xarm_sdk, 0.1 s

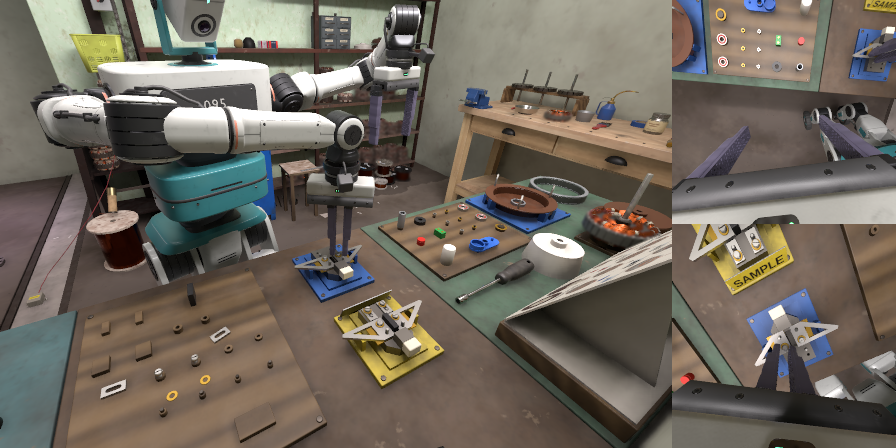R 432 107 43, 0 0 -100, -74 -67 0, 16. L 315 401 219, 0 0 -100, 0 -100 0, 128. Base. Camera 832 -282 444, -62 59 -52, 68 74 2
right.set_servo_cartesian([431.8, 106.9, 42.6, -179.9, 0.0, -48.1])
right.set_gripper_position(104)
left.set_servo_cartesian([315.4, 400.7, 218.7, 180.0, 0.0, 0.0])
left.set_gripper_position(850)
base.move(0.0, 0.0, 0.0)

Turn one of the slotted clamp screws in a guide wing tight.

right.set_servo_cartesian([429.9, 104.5, 42.6, -179.9, 0.0, -20.6])
right.set_gripper_position(164)
base.move(-0.1, -0.1, 0.0)
